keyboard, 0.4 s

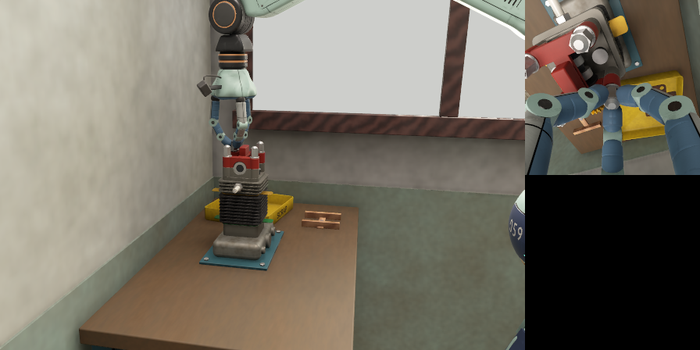R -58 179 998, 1 100 1, -42 0 91, 8, tips 0 -12 146, 10 7 147, -10 6 146. Base. Camera 411, 0 25 97, 100 -1 0

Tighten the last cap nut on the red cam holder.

> e48 x8
